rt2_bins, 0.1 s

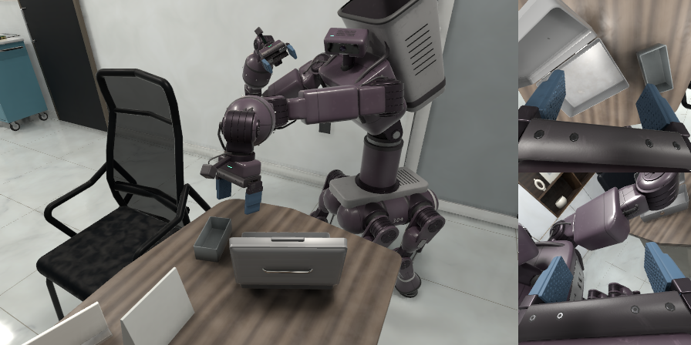R 467 -76 412, -9 98 -17, 91 1 -40, 94. L 775 516 244, 15 17 -97, 46 -88 -8, 93. Camera 893 1187 713, -21 -84 -50, -96 27 -3

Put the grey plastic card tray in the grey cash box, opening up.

0 128 127 128 128 128 128 0 128 127 128 128 127 128 4
